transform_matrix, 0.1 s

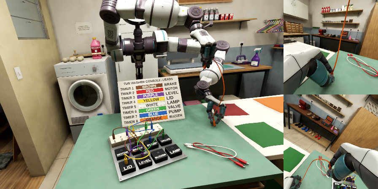R 704 275 388, -1 4 -100, 100 -1 -1, 0, tips 21 44 153, 26 70 155, 9 56 79. L 686 369 37, 53 -36 -77, -71 -69 -17, 0, tips 21 -44 153, 24 -71 154, 9 -54 81. Base. Camera 1442 -127 536, -93 8 -35, 11 99 -7
right matrix: 0.009 1.000 -0.007 0.704 0.999 -0.009 0.037 0.275 0.037 -0.007 -0.999 0.388; gripper: 0.000; thumb: 0.021 0.044 0.153; index: 0.026 0.070 0.155; middle: 0.009 0.056 0.079
left matrix: 0.466 -0.708 0.531 0.686 -0.633 -0.686 -0.359 0.369 0.618 -0.169 -0.768 0.037; gripper: 0.000; thumb: 0.021 -0.044 0.153; index: 0.024 -0.071 0.154; middle: 0.009 -0.054 0.081
base: 0.000 0.000 0.000

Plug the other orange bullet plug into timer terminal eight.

right matrix: 0.009 1.000 -0.007 0.704 0.999 -0.009 0.037 0.275 0.037 -0.007 -0.999 0.386; thumb: 0.025 0.065 0.146; index: 0.028 0.049 0.147
left matrix: 0.466 -0.708 0.531 0.685 -0.633 -0.686 -0.359 0.369 0.618 -0.169 -0.768 0.037; thumb: 0.023 -0.054 0.150; index: 0.026 -0.061 0.151; middle: 0.009 -0.054 0.080
